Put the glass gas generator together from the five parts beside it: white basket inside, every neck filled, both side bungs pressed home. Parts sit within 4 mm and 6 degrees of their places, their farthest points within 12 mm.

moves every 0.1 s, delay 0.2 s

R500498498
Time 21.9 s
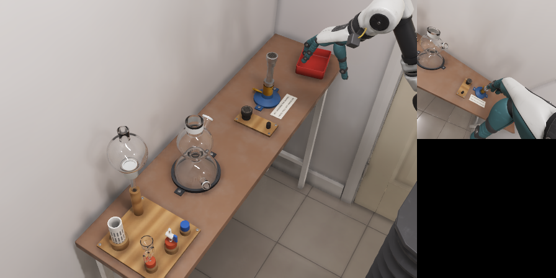C548 R579702498500600500422500562096t515488623i521606624m504606625r487607622l472604602e651712477

hold
Ri501500500r500489501l500498501
Ri502500500m501500500r500458494l502476507
Ri502500500m502500500r502437467l506446496
Rm502500500r503450448l507439468
Rr502477457l505462455
Rl501489465
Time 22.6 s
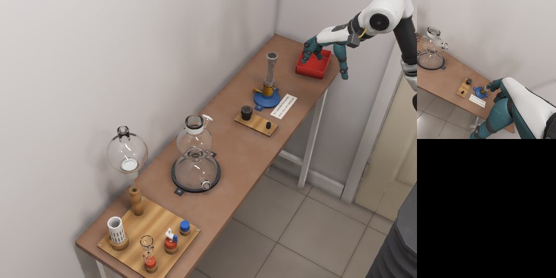C548 R579702498500600500422500562096t515488623i523605624m505606625r488562613l474577609e651712477

Rl500500486
Rr500500498l500501494
Rr500500498 B501503501
Rr500500498 B502510502
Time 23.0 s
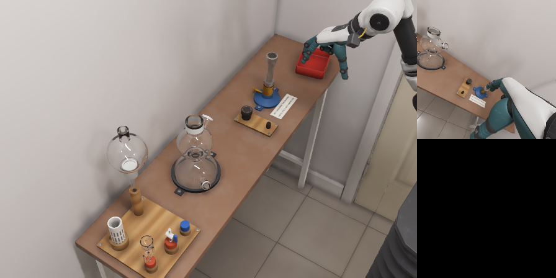C548 R579702498500600500422500562096t515488623i523606624m506606625r490539571l478538563e651712477

Rr500500498 B504521505
B506532507
Rr500500498 B508542509
Rr500501499 B509551511
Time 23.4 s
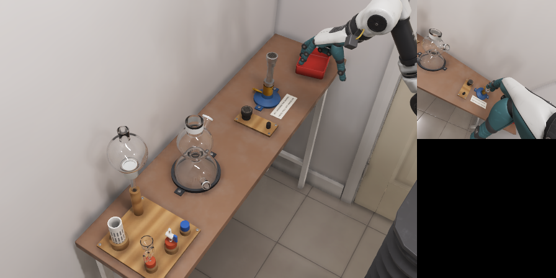C548 R576702496500600499421500562096t515488623i523606624m506606625r490539568l478539560e647712474

Rr500501499 B510557513
B511562514
B512566515
B512569516
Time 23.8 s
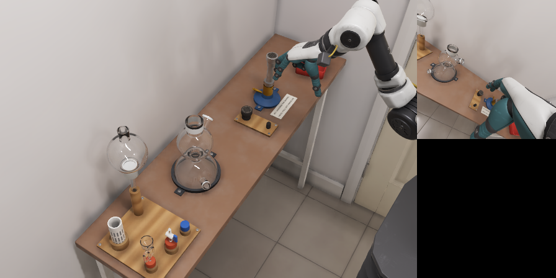C548 R556702479500600500419500559096t515488623i523606624m506606625r490540567l478539560e628712460

B512568516
B511567515
B511563514
B510559513
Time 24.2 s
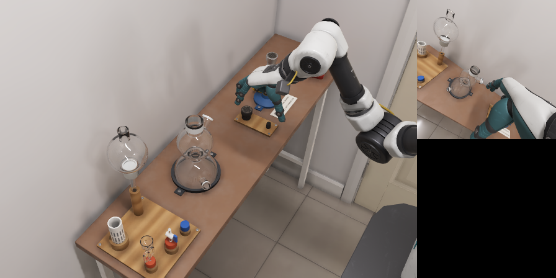C548 R530702456500600500417500555096t515488623i523606624m506606625r490540566l478539560e603712440

B509551512
B508543510
B507534508
B505524506
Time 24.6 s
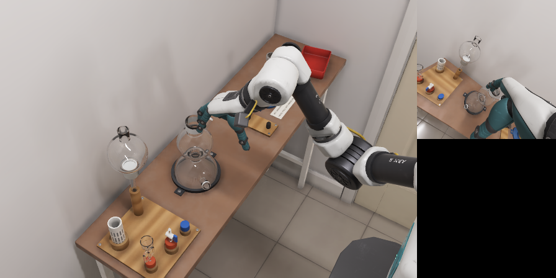C548 R508702434500600500415500552096t515488623i523606624m506606625r490540566l478539560e583712422

B502513503
hold
hold
R502499501
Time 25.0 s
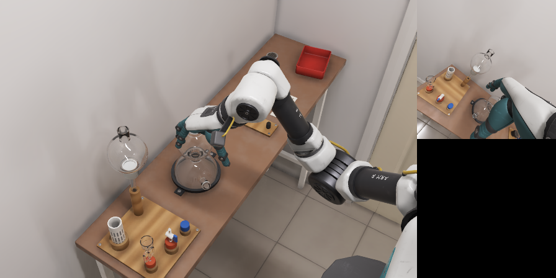C548 R499702424500600500414500551096t515488623i523606624m506606625r490540566l478539560e574712414

hold
hold
hold
hold
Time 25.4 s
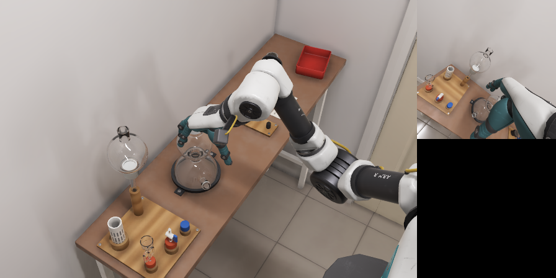C548 R500703425500600499414500551096t515488623i523606624m506606625r490540566l478539560e574712414

hold
hold
hold
hold
